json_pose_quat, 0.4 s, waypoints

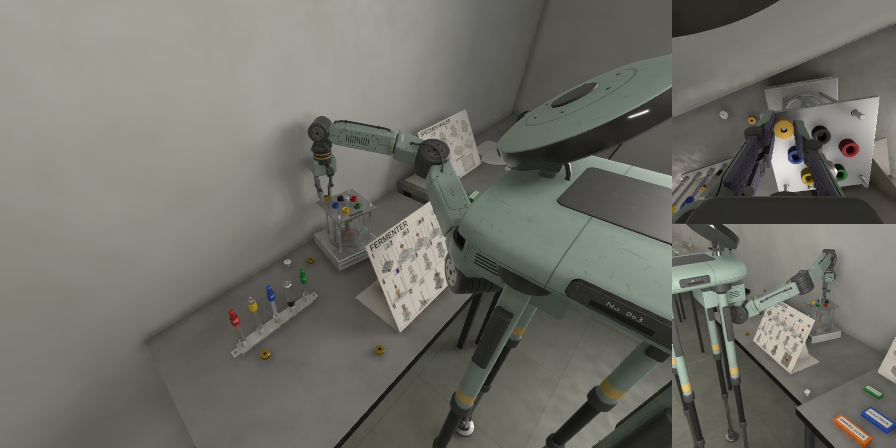R 811 -9 240, 1 0 -100, -36 -93 0, 24. Base. Camera 31 601 862, 61 -51 -61, -67 -74 -4
{"arm": {"position": [0.811, -0.009, 0.240], "rotation": [0.001, 0.984, -0.181, 0.003], "gripper": 0.024}, "base": [0.000, 0.000, 0.000]}

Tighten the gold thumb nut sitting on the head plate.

{"arm": {"position": [0.810, -0.009, 0.235], "rotation": [-0.003, 0.802, -0.597, 0.000], "gripper": 0.010}, "base": [0.000, 0.000, 0.001]}
